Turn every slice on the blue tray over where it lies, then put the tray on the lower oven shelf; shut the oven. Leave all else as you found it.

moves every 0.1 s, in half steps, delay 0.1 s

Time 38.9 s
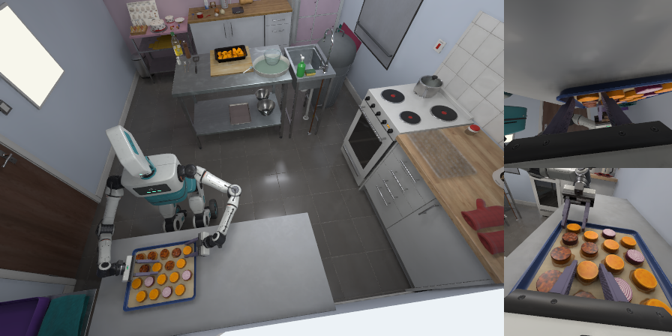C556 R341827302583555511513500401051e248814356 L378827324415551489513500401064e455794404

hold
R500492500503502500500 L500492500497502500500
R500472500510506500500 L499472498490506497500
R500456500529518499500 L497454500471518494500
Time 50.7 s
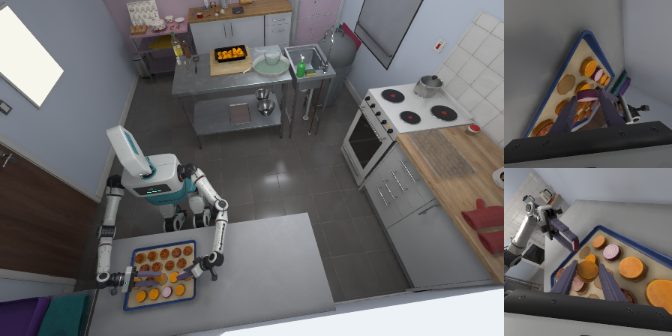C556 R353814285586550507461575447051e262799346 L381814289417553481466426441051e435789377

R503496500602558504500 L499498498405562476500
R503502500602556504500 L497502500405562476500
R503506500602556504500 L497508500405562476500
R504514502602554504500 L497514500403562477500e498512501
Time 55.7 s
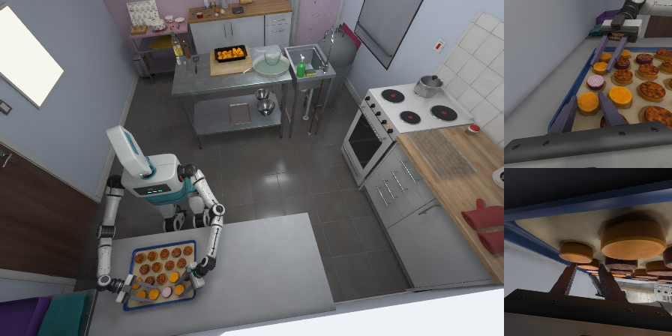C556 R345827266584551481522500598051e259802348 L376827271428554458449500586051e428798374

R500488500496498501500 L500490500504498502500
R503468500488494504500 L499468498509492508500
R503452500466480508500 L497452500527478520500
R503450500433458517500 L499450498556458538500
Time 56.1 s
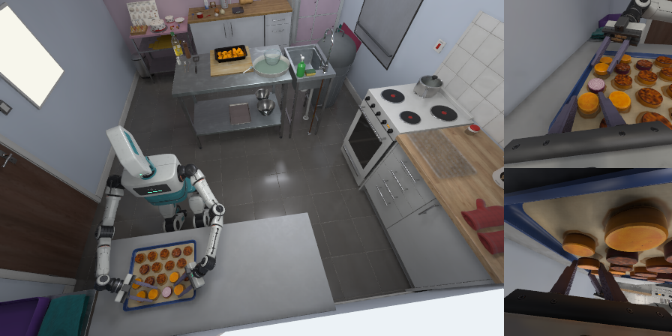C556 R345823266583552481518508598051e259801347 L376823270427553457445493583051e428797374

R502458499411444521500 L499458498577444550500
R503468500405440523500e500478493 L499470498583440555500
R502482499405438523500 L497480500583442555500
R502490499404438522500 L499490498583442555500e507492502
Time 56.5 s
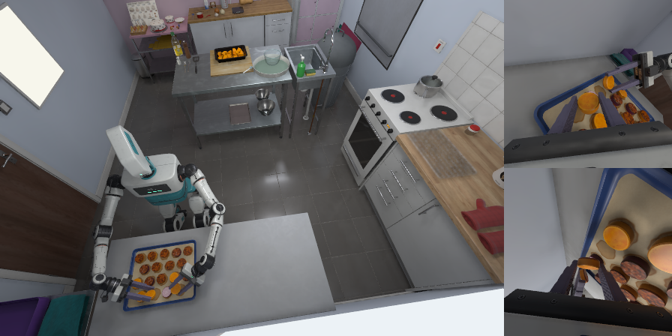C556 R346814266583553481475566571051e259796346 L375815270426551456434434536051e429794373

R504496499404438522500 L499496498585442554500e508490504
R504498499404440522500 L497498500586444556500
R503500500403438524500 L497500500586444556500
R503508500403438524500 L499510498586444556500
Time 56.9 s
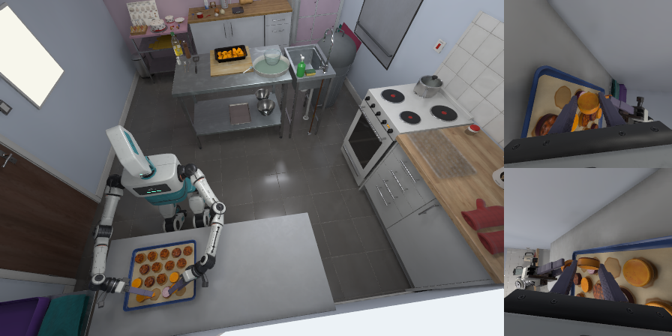C556 R346814266583553481445583494051e260795345 L375814270424548456468414461051e430792374

R502516499405438523500 L497516500586444556500
R502526499405438523500 L497524500586446556500e506506505
R502534499405438523500 L499532498586448556500e504506505
R503540500407438522500 L500540497586448556500e500510503
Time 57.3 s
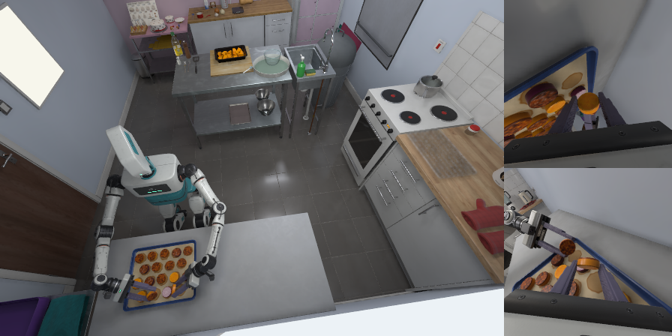C556 R347818266582554482455541421051e261796346 L374818270423546455525456414051e431794375

R502540499428454516500 L500542500567460543500
R497536500466478508500 L502536503530482520500
R496526501491494502500 L505524504506496505500
hold
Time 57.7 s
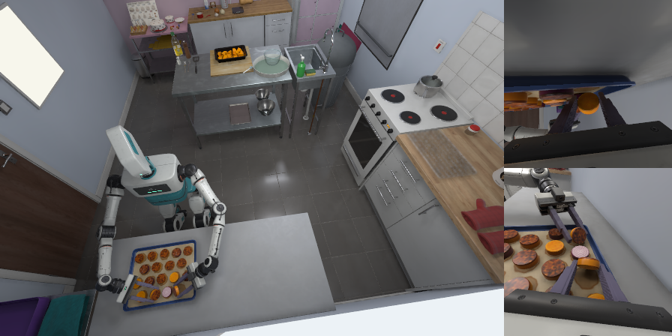C556 R346826266582554482478500403051e262800347 L375826270422544455550500414051e431797375

R498504501 L500502500
hold
L500502500502500499500
hold
hold
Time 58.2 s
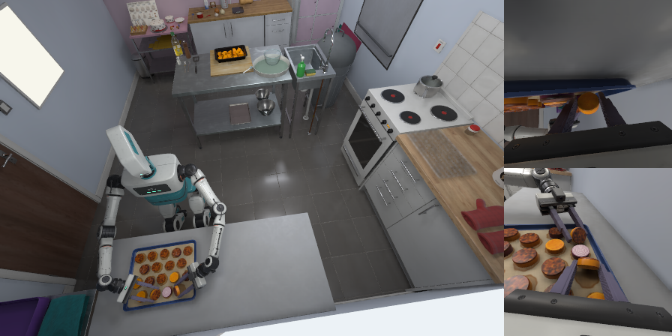C556 R346826266582554481478500403051e262801347 L375826270422544455550500414051e431797376

R500504500500500503515 L500502500500500500514
R500504500500500503513 L500502500500500500513
hold
hold
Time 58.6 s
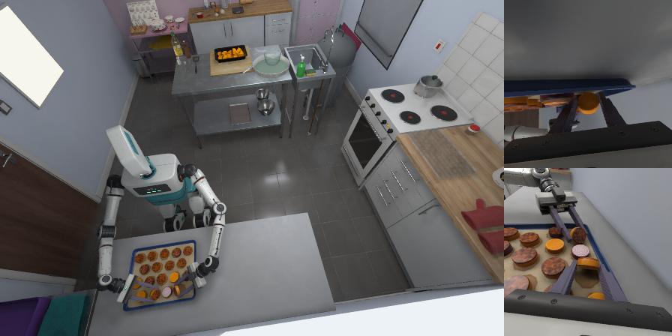C556 R346826266582554481478499403051e261801347 L375826270422543454551500414051e431797376

hold
R500498500
R500482500 L500482500
R500458500 L500454500
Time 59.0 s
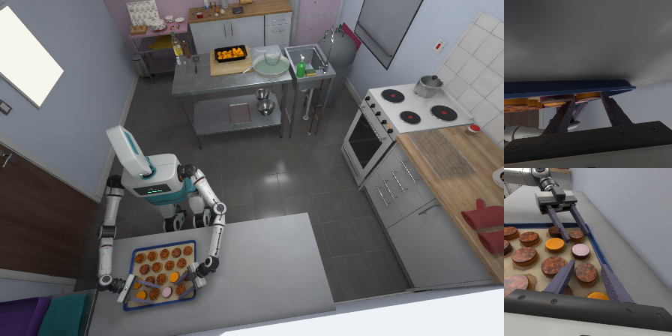C556 R346827266582555481478500403064e262801347 L375827270422544455551500414064e431797376

R479454498 L483450498500502497500
R442476493500504500500e457492502 L449474495502504493500
R416496490502506499500e440504510 L425498493506506491500
R408502491502506499500e442508513 L421502491507506490500
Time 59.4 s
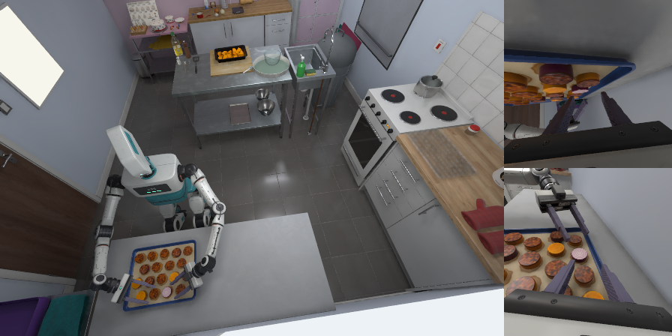C556 R341819266581555480476499403064e257798347 L370819270423546456549500413064e430793374

R432500493500504500500 L442502493504504492500
R468498497 L472500499502502496500
hold
R500500500500500500500
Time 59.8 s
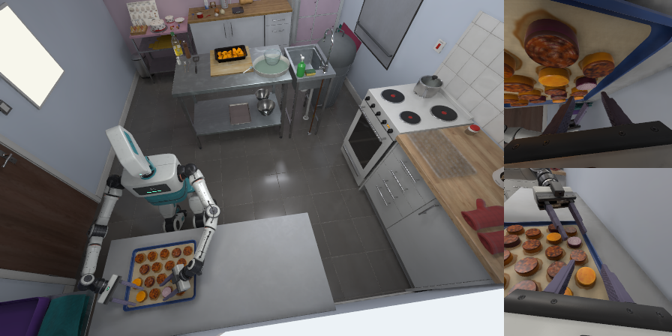C556 R327820264581554477473500404064e248799349 L358820268424552460546500411064e423790369

R500502500
R500512500 L500512500
R502530499 L502532499
R502540499 L499540498
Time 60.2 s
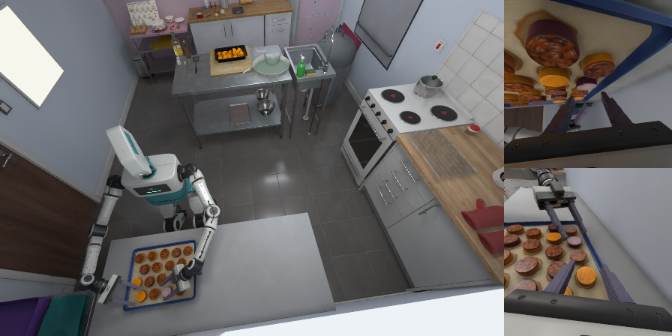C556 R327820264581554477473500404064e248800349 L358820268424552460546500411064e423791369

R500532500 L499532498
R500518500 L500516500
hold
hold
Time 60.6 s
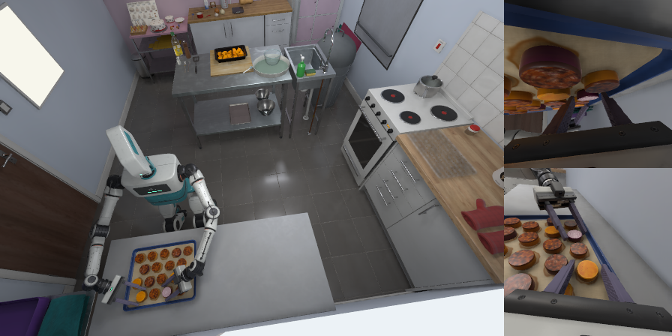C556 R327827264581554477473500404064e249803350 L358827268424552461546500411064e422794369

hold
R501500502500500500484 L500500500500500500484
hold
hold
hold
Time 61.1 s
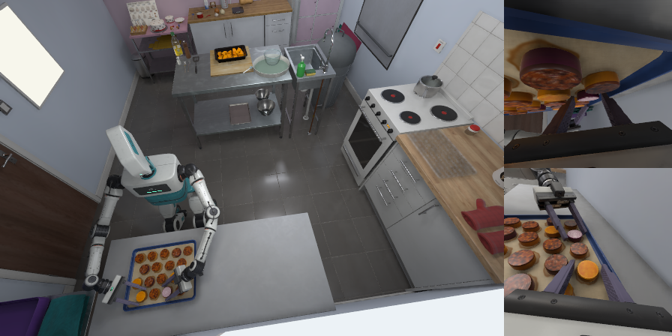C556 R327827264581554477473500404064e249803350 L358827268424552460546500411064e422794369

hold
hold
R499496498502502499500 L500496500
R500478500508504497497 L499478498492504496500
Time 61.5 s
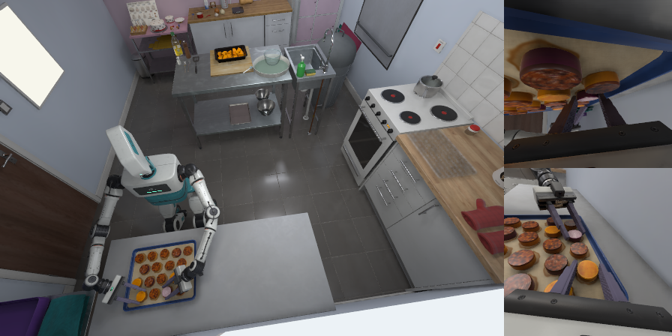C556 R327827264581554477473500404051e249803350 L358827268424552460546500411051e422794369

R502458499518512491500 L499458498482512489500
R503450500547532483500 L497450500454532475500
R502454499578552474500 L499454498429552461500
R502464499592558469500e493484498 L497466500417560455500e495484494
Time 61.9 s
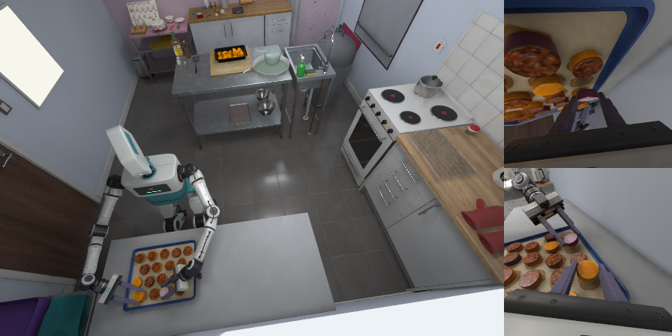C556 R327819264582553477458527413051e248801349 L358819268424552460529472408051e423791369

R502474499595558470500 L497476500414560454500e499486496
R502486499596558468500 L496486498413560453500
R503494500596558468500 L499494498413562453500
R503498500596558468500 L497498500413562453500
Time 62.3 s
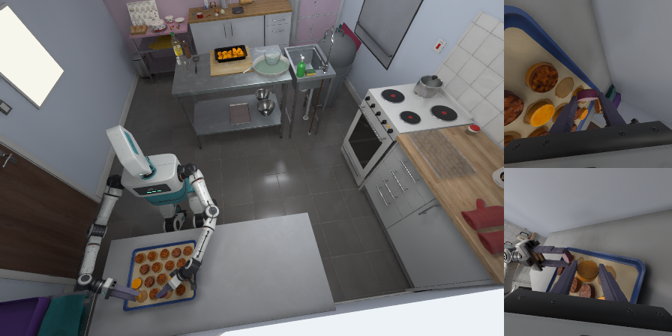C556 R328814264584550477446581478051e248798348 L357814268425553460473421446051e422789368

R503498500596556468500 L497500500413562453500
R503504500598556467500 L496504498413562453500
R503512500599556469500e497508502 L498510497415562453500
R502522499599554469500e495506504 L497520500415562453500
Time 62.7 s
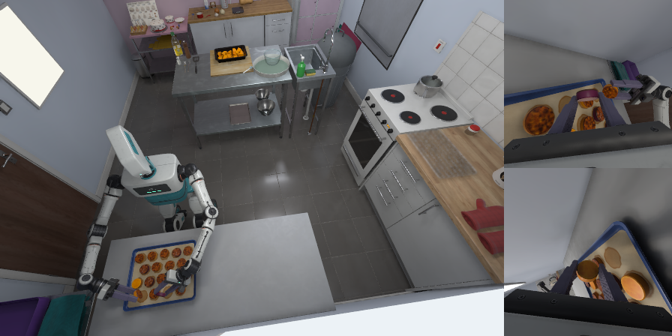C556 R328815264585547476474577558051e247800349 L357814267425553461436426522051e420791367

R502528499598552467500 L497528500413562453500
R502536499596552468500 L499538498414562454500e498516504
R502542499589548472500 L499542498422556458500
R498540501557530483500 L503538500453534473500
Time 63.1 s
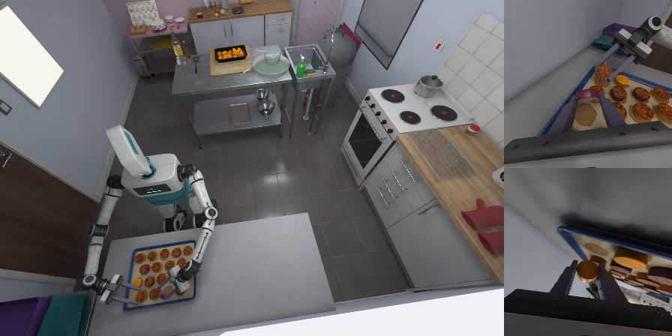C556 R329821264586544476518518597051e247802350 L356821267425554461445483582051e418794367

R496532501 L504530502483512490500
R496516501 L504518502
R498506501500500500500 L503506500500500500500
L500502500
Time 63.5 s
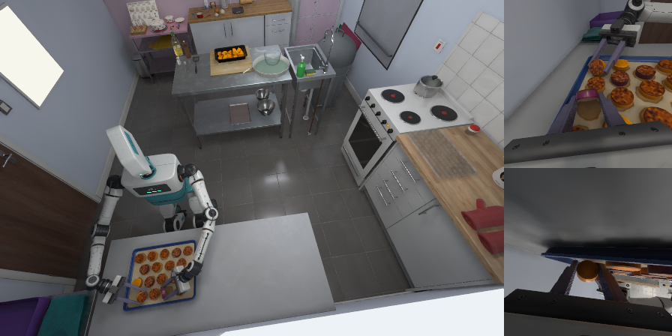C556 R328826264587543476527500596051e247805351 L357826268426554461453500589051e418797368

L500502500
R500504500501500502513 L500502500500500500514
L500502500500502500513
hold
hold
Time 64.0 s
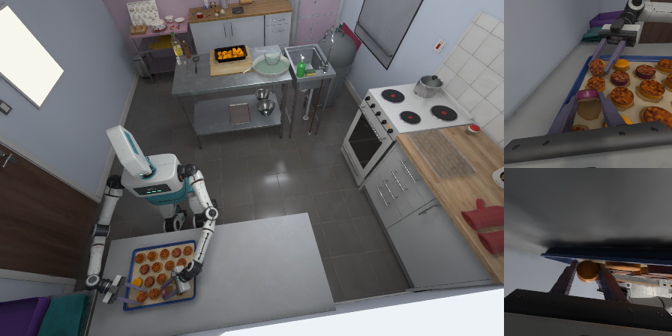C556 R328827264587544476527500596061e247805351 L357826268425554461454500589051e418797368

hold
hold
R500494500 L499494498
R500468500 L500472500
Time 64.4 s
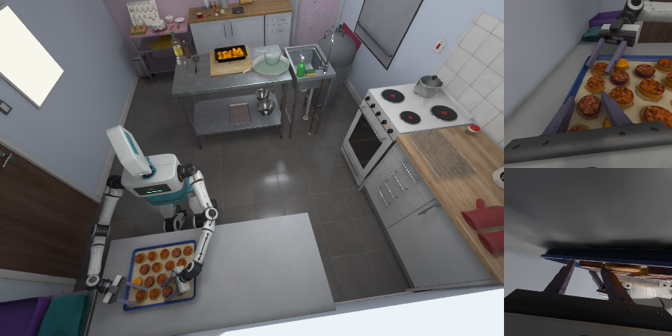C556 R328827264586544476527500596064e247805351 L357827268425554462454500589064e418797368

R496446505 L501452504
R484458522500500503500 L511462524500510500500
R469486538502500506500 L519486548500522500500
R463504547503500508500 L524500559500526500500
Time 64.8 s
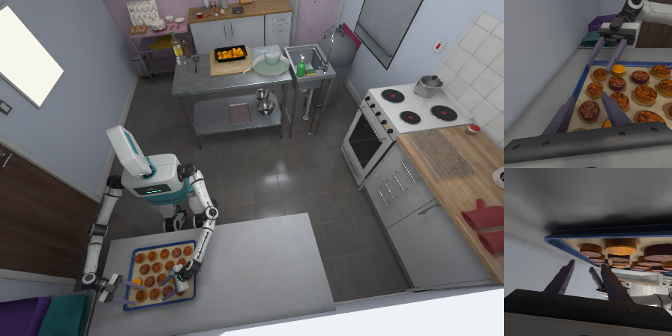C556 R327819266586545476527500596064e243803352 L357820270424555464457500590064e420794368

R463502550502498506500e440504530 L524500562500526500500
R463502550502498506500 L524500562500528500500
R465504546502498506500 L522500556500526500500
R479502528501498504500 L513502535500516500500
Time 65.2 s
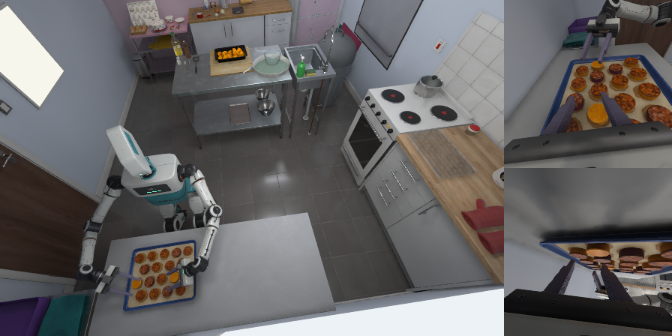C556 R318819276583550476527500596064e230805358 L363819283419555479475501597064e425795371

R493500510
hold
L500500500
R502502499 L500502500
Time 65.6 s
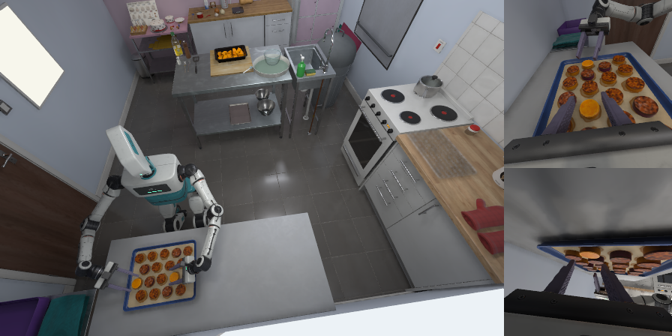C556 R316820280583551477527501596064e227805360 L365820287418554484482501598064e426796372

R500520500 L500520500
R500538500 L500538500
R500538500 L500538500
R500526500 L500524500e502502499
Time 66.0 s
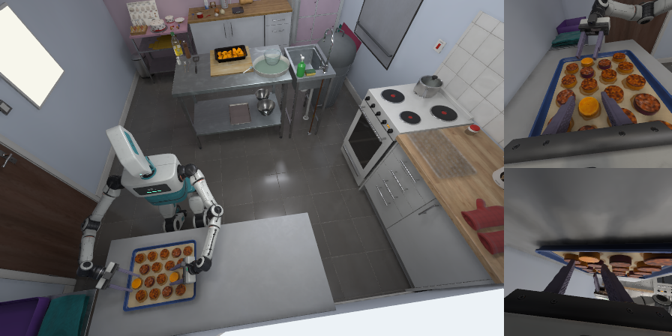C556 R316824280583551477526500596064e227806361 L365824287418555485482500598064e426797372

R500512500 L500512500
hold
hold
hold
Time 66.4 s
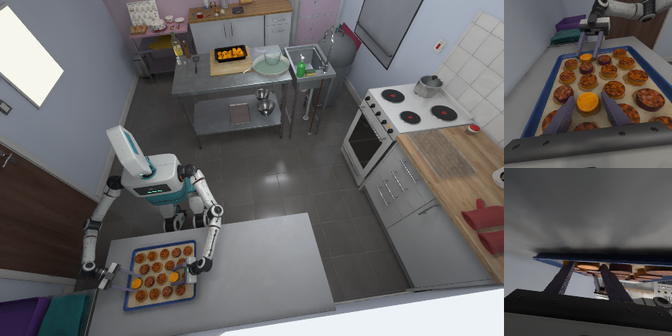C556 R316827280583551477527500596064e227808362 L364827287418555485482500598064e426798372

R500500500500500500484 L500500500500500500484
hold
hold
hold
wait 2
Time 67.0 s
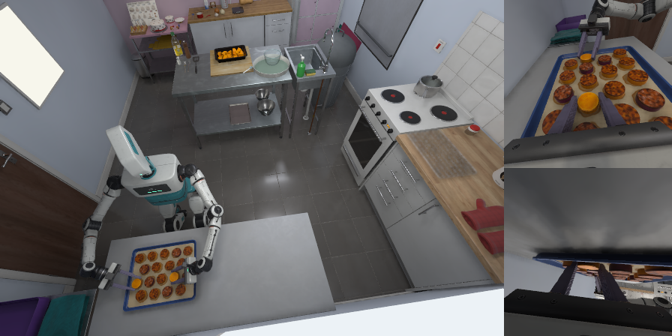C556 R316827280583551477527500596051e227808362 L365827287418554485482501598051e426798372

R500488500497498502500 L500488500504498502500
R502468499491494504500 L499468498511494504497
R502452499467480509500 L499452498534478509500
R503448500434458519500 L497450500568458517500
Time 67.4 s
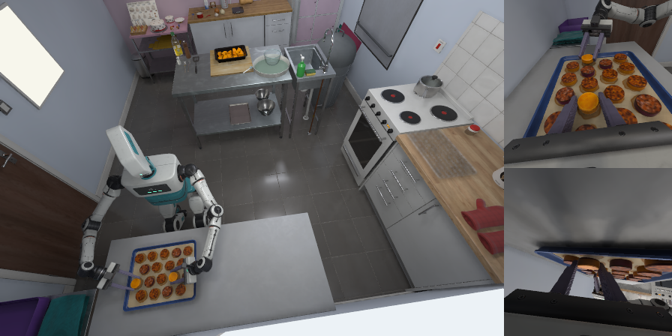C556 R316823280582552477523507597051e227807361 L364823287417553485478493597051e426797372

R503458500412444526500 L498458501590444520500
R503470498406440528500 L497470500597440523500
R503484500404438529500e505492494 L497482500598440522500e508486501
R504488499403438527500e504494495 L497490500598442522500e508486501
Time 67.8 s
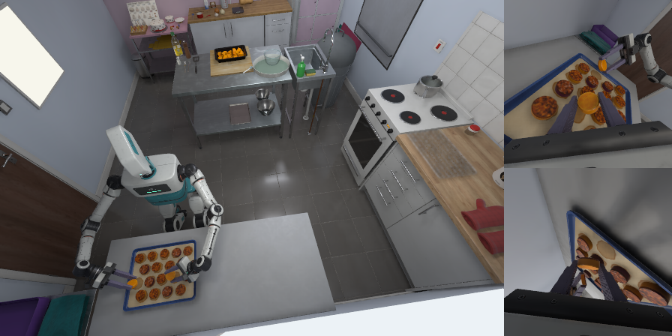C556 R316815280582553477478565573051e229804359 L364815287415551485450434556051e427793371

R502494499406438528500e505498496 L498494501598442522500e507492502
R502498499406438528500 L499498498599442523500
R503502500406438528500 L497502500599444523500
R503508500406438528500 L497508500599446523500
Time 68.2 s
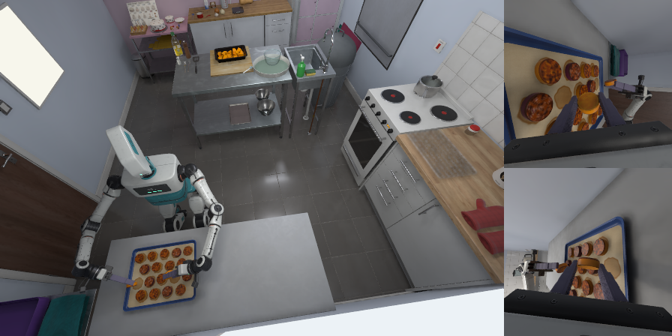C556 R317814280582553477445583496051e230804358 L364814287414548484456414473051e428791372

R503516498406438528500 L497516500599446523500e504502505
R503526498406438528500 L497524500601446522500e506500508
R503534500406438528500 L498532501599446523500
R503540500407438526500 L498540501598448522500
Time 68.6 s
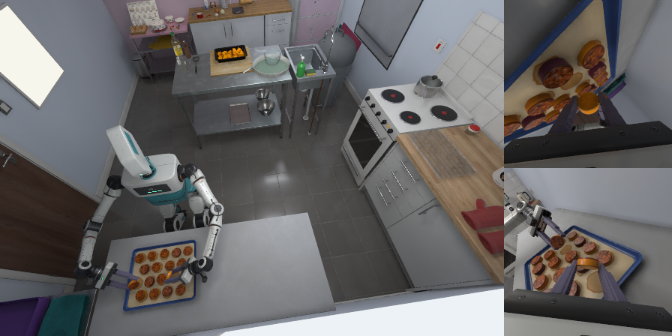C556 R318818280581554478451541423051e231806358 L363818287412546484493457410051e428791372

R500540500430454520500 L500542500576462518500
R496536501466478511500 L503536500537482510500
R494524502 L506524501
R497510500 L503510500
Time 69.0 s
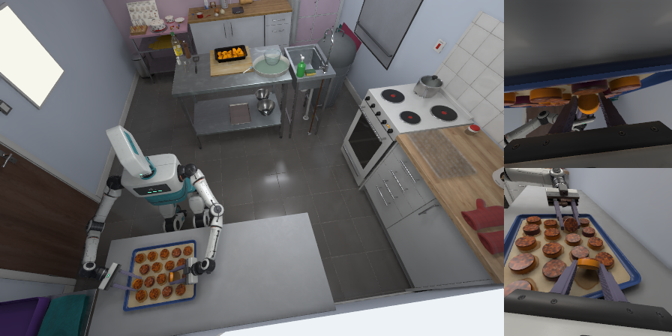C556 R317826280581555477473500404051e232810360 L363826287411543484518500402051e428795373

L500504500499500498500
hold
hold
R500504500500500500511 L500504500502500499511
hold
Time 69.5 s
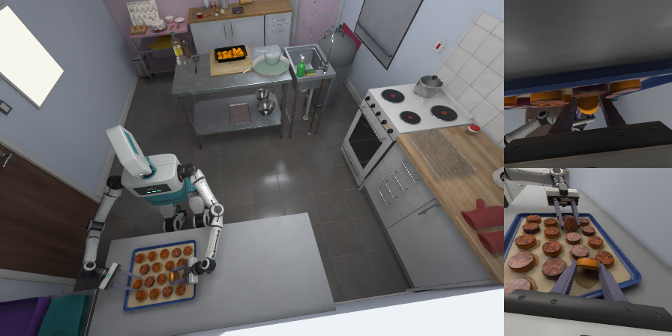C556 R317826280581554477473500404051e232810360 L363826287411543484518500402051e428796373

hold
L500502500
hold
hold
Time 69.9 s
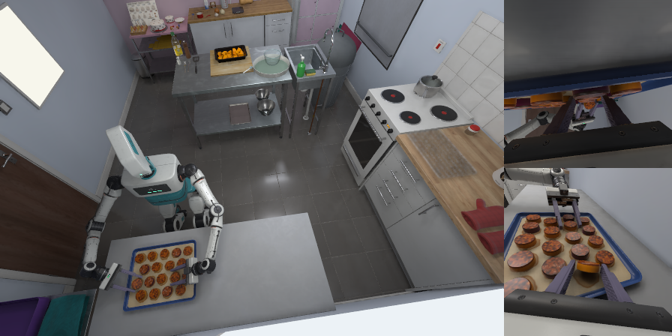C556 R317827280581554477473500404062e232811360 L363827287412544484518500402062e428796373

R500486500 L500484500
R500464500 L501456502499502498500
R504438509505500506500e497462482 L510444513488512487500
R512420523514502515500e503440470 L525452531472528469500
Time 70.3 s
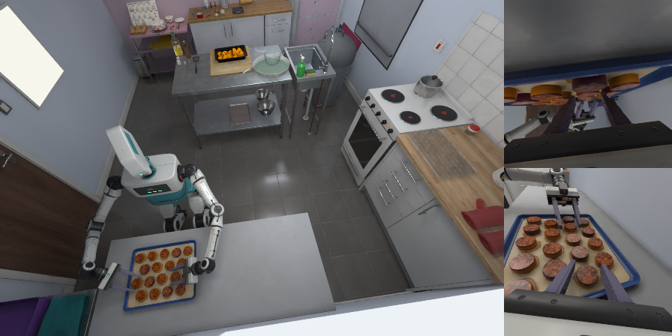C556 R317823280581554477473500404062e231809360 L363823287412544484517500402062e428794373

R522414536523508525500e517422460 L536468545462540459500
R529422549532512533500 L540482550457546455500
R522434543536522538500 L543494548457546452500e530456520
R506446525531534539500 L543500545457546452500e532456523
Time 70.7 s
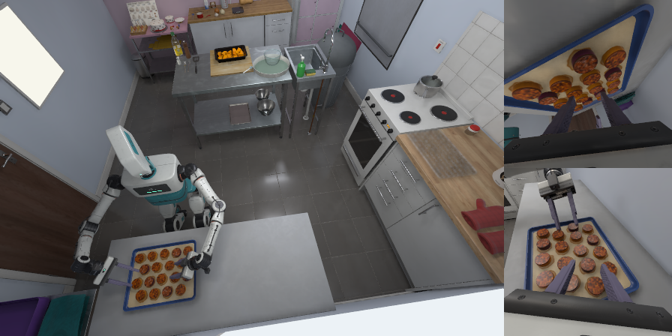C556 R321806287569570483467510406062e235794352 L370815296424564492487473405062e434784374

R489456506523544535500 L542500543457546452500
R477468489517550532500 L543500541455546453500
R468478481511554529500 L543498538455544453500
R462490479505556524500 L543498535457544455500
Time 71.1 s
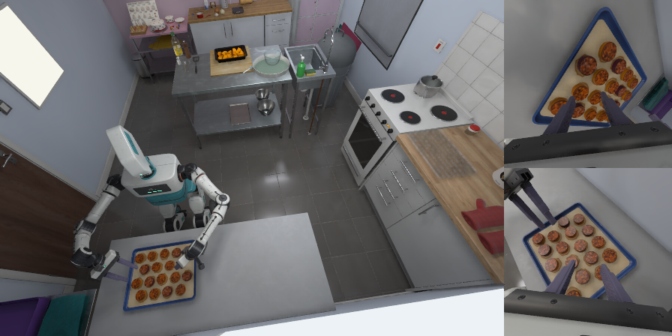C556 R320796289542589481436514424062e245776346 L380815305448585488445456429062e441776381

R455508486498558514500 L543496531455544456500
R449528495488558504500 L540494527452544456500
R445550506478554494500 L538494521451540457500
R446570518470546483500 L538492514447538459500
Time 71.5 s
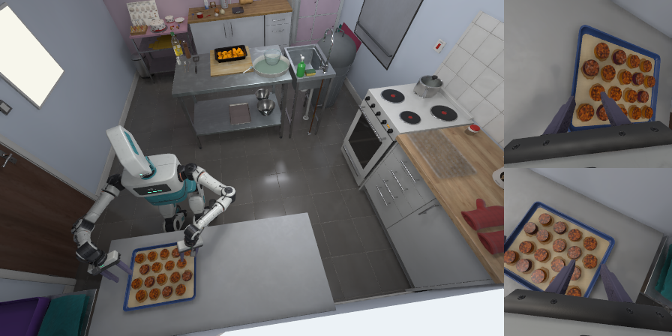C556 R310797286520592466409505458062e244774346 L389814312472591469413462469062e450774391

R452580523469536478500 L532504486449520465500
R462582523472528479500e411562561 L521520447456492478500
R476570515479518486500e441544549 L510534440468480491500e494516489
R489552508 L502538466485488496500
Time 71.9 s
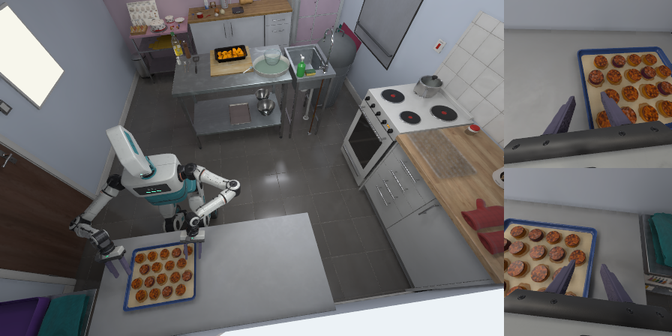C556 R300814290519578441402512485062e223789357 L396815308489579440402480491062e456776401

R498530504 L500530490
L500518500
hold
hold
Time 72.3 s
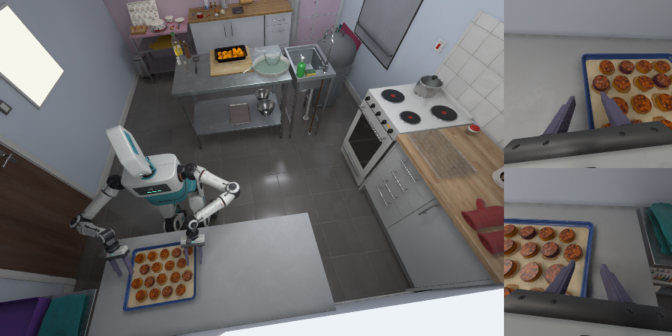C556 R298821291519575437402514487062e220793361 L396821304493575434403481488062e455779400

hold
R502500499500500500460 L500500497500500500460
R503502498 L502502496500500500460
L502502496500500500460
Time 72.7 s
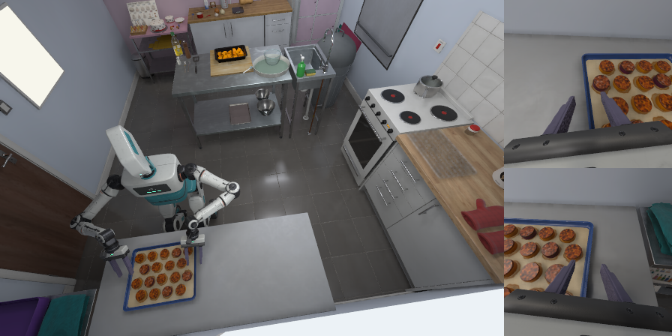C556 R299821291519576437402514487062e220793361 L396821304493575434403481488062e455779400

R502504496 L501504494
R506518485 L498518484
R508532474 L498530474500500500481
R507532475 L498530474
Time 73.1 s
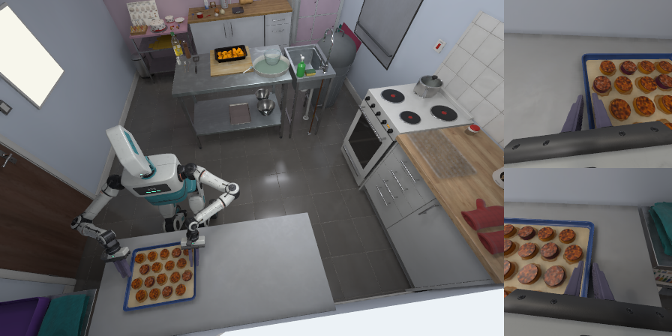C556 R300824289519576437402514487022e221794360 L396824301493575434403481488022e454779399

R505522484 L497520482
R503510490 L498512491
hold
hold
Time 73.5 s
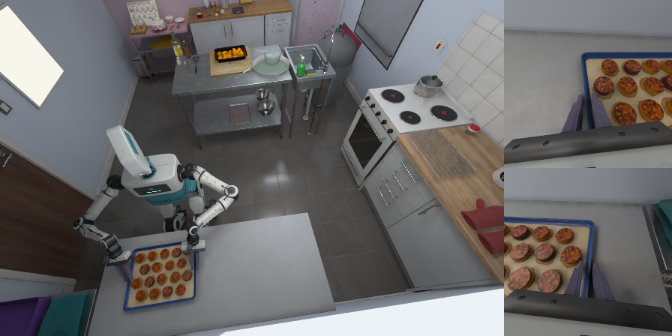C556 R301828285519576437402514487022e223796360 L396828298493575434403481488020e453781396

hold
hold
hold
R500500500500500500478 L500500500500500500479
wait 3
